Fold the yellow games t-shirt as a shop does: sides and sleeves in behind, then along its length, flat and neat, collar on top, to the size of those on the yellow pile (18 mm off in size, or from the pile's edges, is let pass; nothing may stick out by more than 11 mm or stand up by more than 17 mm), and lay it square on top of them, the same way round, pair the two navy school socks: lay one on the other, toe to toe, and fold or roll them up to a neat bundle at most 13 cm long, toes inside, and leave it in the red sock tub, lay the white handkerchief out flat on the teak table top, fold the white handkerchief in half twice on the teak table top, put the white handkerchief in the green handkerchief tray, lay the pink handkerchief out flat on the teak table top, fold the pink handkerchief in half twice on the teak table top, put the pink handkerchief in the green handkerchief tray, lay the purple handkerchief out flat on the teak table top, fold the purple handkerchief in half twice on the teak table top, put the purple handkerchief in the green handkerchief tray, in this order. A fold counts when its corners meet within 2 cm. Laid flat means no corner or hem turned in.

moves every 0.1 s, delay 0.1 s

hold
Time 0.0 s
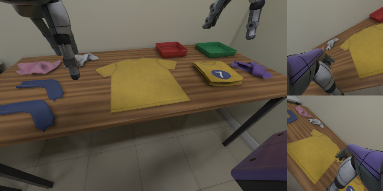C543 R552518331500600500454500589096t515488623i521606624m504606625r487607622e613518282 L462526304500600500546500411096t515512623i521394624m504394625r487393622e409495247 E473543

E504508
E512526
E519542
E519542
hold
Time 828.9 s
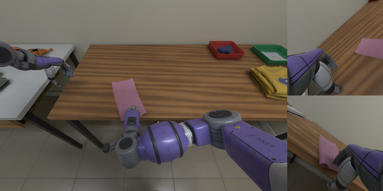C552 R484627312500590544500456590052t515514624i521580626m504582626r487579622e557581281 L412586340500600500478500403050t515485624i521421625m504420626r487420621e380551248 E500552

R501507493517500500500m500496500e497519480
R501507495517500500500e497518480
R500507497516500500500e497517480
R500506497515500499500m500497499e497515480
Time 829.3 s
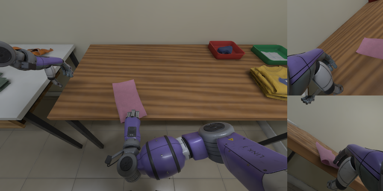C552 R484629310500575566501434575051t515514624i521580626m504580626r487579622e556589273 L412586340500600500478500403050t515485624i521421625m504420626r487420621e380551248 E500552

R500506498514499499500e497513482
R500504499509499500500e498508488
hold
Rm500497499
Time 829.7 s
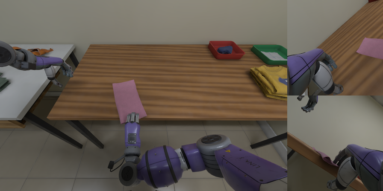C552 R484630310500562579500421562051t515514624i521580626m504580625r487579622e554594267 L412586340500600500478500403050t515485624i521421625m504420626r487420621e380551248 E500552

R501501500
hold
R500501500500500499500
R500502501t500503500i500497500m500496500r500498500e501503495
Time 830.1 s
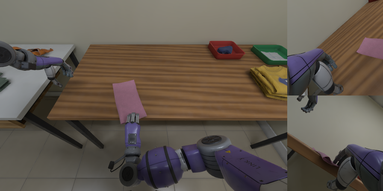C552 R484630310499562579500421562051t515514624i521580626m504579625r487579622e555594266 L412586340500600500478500403050t515485624i521421625m504420626r487420621e380551248 E500552

R500501501t501505500m500498500r500495500e502505493
R501500501t501516498i500491499m500496500r500495500e503504493
R501499501t500503500i500495500m500501500e503503494
R500499501t500507499i500494499m500497500r500496500e502503494
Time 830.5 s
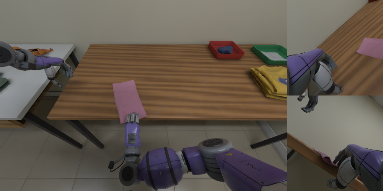C552 R484630310500561579499421561043t515520624i521578626m504578625r487576622e555595264 L412586340500600500478500403050t515485624i521421625m504420626r487420621e380551248 E500552

R500499501t501518495i500486497m500492498r500496500e502503494
R501498501t500502501i500495500m500495500r500495500e502503494
R501498500i500501501m500496501r500496500e502503494
R500499500t499494503m500497501r500495500e502503494
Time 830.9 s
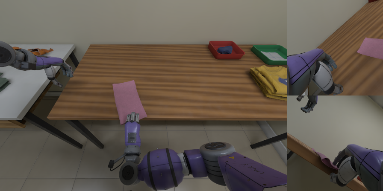C552 R484629310500561579500421561023t516534622i521572625m504572624r488571622e556596262 L412586340500600500478500403050t515485624i521421625m504420626r487420621e380551248 E500552

R500498501i500502500m500495500
R500497501t500504500m500495500r500494500
R500497501m500495500
R500498501t500505500m500495500r500494500
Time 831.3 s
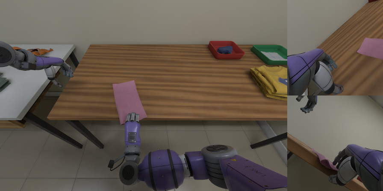C552 R484628311500562579499421562029t515528625i521575626m504569625r487566622e557597261 L412586340500600500478500403050t515485624i521421625m504420626r487420621e380551248 E500552

R500498501t500504500m500495500r500494500
R500498501t500504500m500494500r500494500
R500498501t500505500m500494500r500493499
R500498501m500494500r500493499
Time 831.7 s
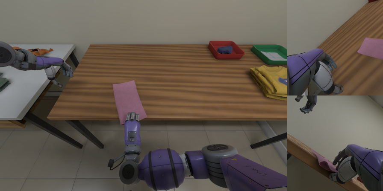C552 R484627311500562579499421562021t515533625i521575625m504564626r487561623e557597261 L412586340500600500478500403050t515485624i521421625m504420626r487420621e380551248 E500552

R500498501t500505500m500493499r500493499
R500498502t500505500m500493499r500494499
Rt500505500m500493499r501493499
Rt500505500m500493499r501494500
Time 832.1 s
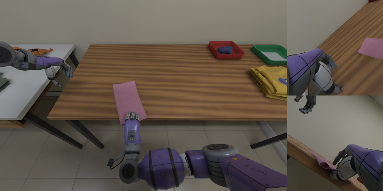C552 R484626312500562579499421562012t515539625i521575625m504558626r487554622e558597261 L412586340500600500478500403050t515485624i521421625m504420626r487420621e380551248 E500552

Rt500506500m500498499r501494500
Rt501510496i500495499m501496497r500506499
Rt501510496i500494499m501495497
Rt501510496i500493499m501493498r500503499
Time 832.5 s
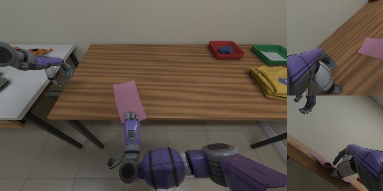C552 R484626312500562579499421562008t515542626i521574625m504556626r487553623e558597262 L412586340500600500478500403050t515485624i521421625m504420626r487420621e380552248 E500552

Rr500499500
Rt500508498r500499500
Rr500499499
R500500501499501500500
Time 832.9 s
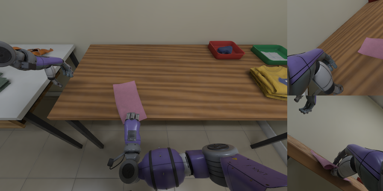C552 R484626311500562579499421561002t516545624i521568624m504556627r487556622e558597261 L412586340500600500478500403050t515485624i521421625m504420626r487420621e380552248 E500552

R501495501497501499500
R501488502495500499500
R500483503494500499500
R500483502493500498500t500508497
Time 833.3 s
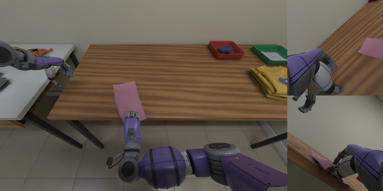C552 R485623312501566575499425566001t516546624i521568624m504555627r487555621e559596262 L412586340500600500478500403050t515485624i521421625m504420626r487420621e380551247 E500552

R500483503492500498500t500509497i500498500m500493497
R500482505490500497500t500511496i500497500e501494511
R500482509488500496500t500511496e498492514
R500482512486500496500t500512495i500496499e496491514
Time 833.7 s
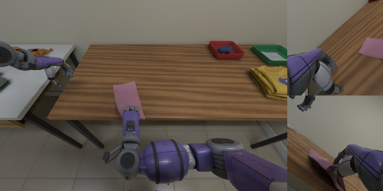C552 R485615313504575566496434575000t516547624i521567625m504555627r487555621e560594265 L412586340500600500478500403050t515485624i521421625m504420626r487420621e380551248 E500552

R499483513486500496500t500513495m501492497r500499500e495491514
R499484515485500495500t500514494i500496499m501491496
R499486515485500495500t500514494i500496499
R500488514485500495500t500515494i500495499
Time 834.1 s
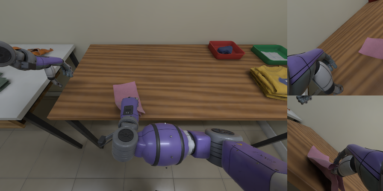C552 R485609318510587548492452588000t517548624i521566624m504556627r487554621e558590271 L412586340500600500478500403050t515485624i521421625m504420626r487420621e380551248 E500552

R499490514485500496500t500516493m500490495
R499492514486500496500t501517492i500494498
R499493512487500496500t501518492m500489495
R499494510489500497500t501519491i499493498
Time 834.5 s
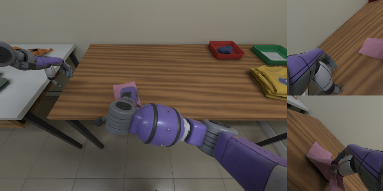C552 R485605323515595528490473596000t517550623i521565624m503555627r487554621e553587276 L412586340500600500478500403050t515485624i521421625m504420626r487420621e380551247 E500552

R499497506493500498500t500518491
R500499503t500518491i499492498m502490495r501499500
Rt500519490i500491497
Rt500520490i500490497
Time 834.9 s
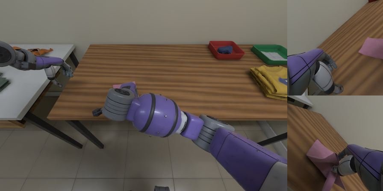C552 R484604325518596520489482598000t519552622i521566624m504552626r488554621e550584279 L412586340500600500478500403050t515485624i521421625m504420626r487420621e380551248 E500552

Rt499520489i500489497m501491495
Rt499521489i499488497 B501501500
Rt500522488i499487496m501490495 B506506500
Rt500523487 B514514500
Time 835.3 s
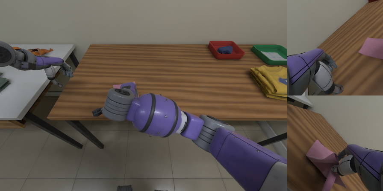C552 R484604325518596520489481598000t519553622i521567624m504552626r488553621e550584279 L412586340500600500478500403050t515485624i521421625m504420626r487420621e380551248 E500552

Rt500524487i499486496 B522522500
Rt500525485i499485495m500489494 B526526500
B525525500
Rt500526484i499484495 B519519500
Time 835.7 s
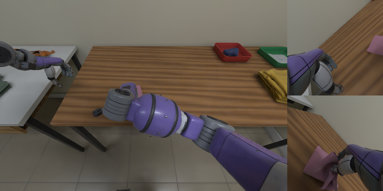C552 R485604325518596520489482598000t519553622i521567625m504551625r488553621e552584277 L412586339500600500478500403050t515485624i521421625m504420626r487420621e382551246 E500552

Rt501527484i500483495 B510510500
Rt501527483i500482495
Rt501528482i499481494m501492495
Rt501529481
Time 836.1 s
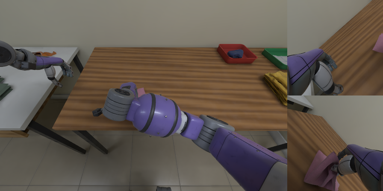C552 R485604325518596520489481598000t520554622i522568625m504547623r488553621e550584279 L412586340500600500478500403050t515485624i521421625m504420626r487420621e380551248 E500552

Rt501530480i499480493m501493496r500499499
Rt502531480
Rt502531479i499479493m501492496r500499499
Rt501532478i499478493m500491495r500498499
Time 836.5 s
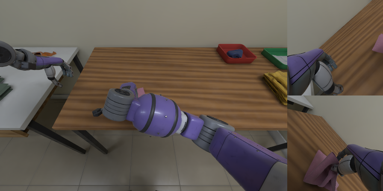C552 R484604325518596520489481598000t520554622i522568625m505548623r488552620e550584279 L412586340500600500478500403050t515485624i521421625m504420626r487420621e380551247 E500552

Rt501533477i499477492
hold
hold
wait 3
R501499501499497503500
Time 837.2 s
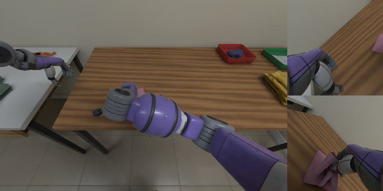C552 R484604325518596520489481598000t524555621i522568625m507546623r488550619e550584279 L412586340500600500478500403050t515485624i521421625m504420626r487420621e380551248 E500552

R502498502498493505500
R504498504497491507500
R504498504497490508500
R504498505496488509500
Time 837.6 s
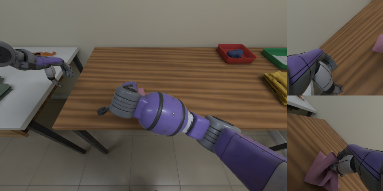C552 R485604326510598519482483597000t524555621i522568625m507546623r488550619e555585278 L412586340500600500478500403050t515485624i521421625m504420626r487420621e380551247 E500552

R504497505496487510500
R504497505496487510500
R504497505496487510500
R504497505496487510500
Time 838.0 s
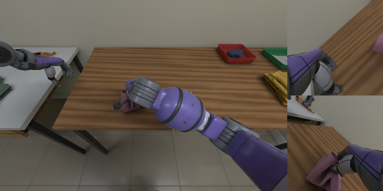C552 R486603328493599513466485593000t524556621i522568625m507546623r488550619e565584276 L412586340500600500478500403050t515485624i521421625m504420626r487420621e380551247 E500552

R504497506496487511500
R504497506495487511500
R504498505496487510500e519490499
R504498505497488509500
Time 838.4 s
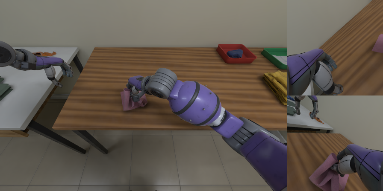C552 R487601330477597504451485586000t524556621i522568625m507546623r488550619e574582275 L412586340500600500478500403050t515485624i521421625m504420626r487420621e380551247 E500552

R504498505496490509500
R503498505496491508500
R502499504498492506500
R501499502499495504500
